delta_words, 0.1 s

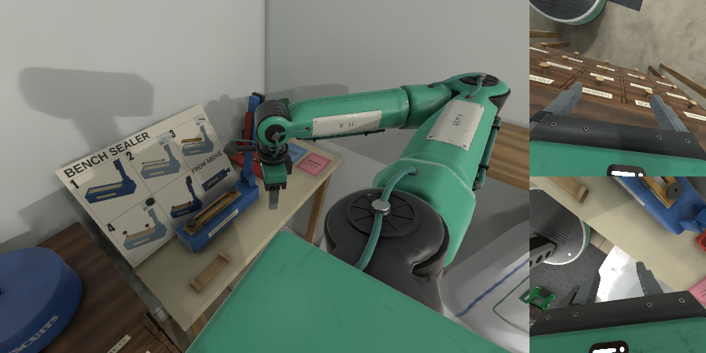R 18 460 426, 0 100 0, -16 0 99, 58. L -511 480 -245, 0 100 0, -56 0 -83, 110. Base. Head -56 43. Camera 629, 0 68 73, 100 -1 0

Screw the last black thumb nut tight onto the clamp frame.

R right 21 up 4 away 2 ccw 3 tipright 1 L right 0 tipaway 0 B500500500 E500500
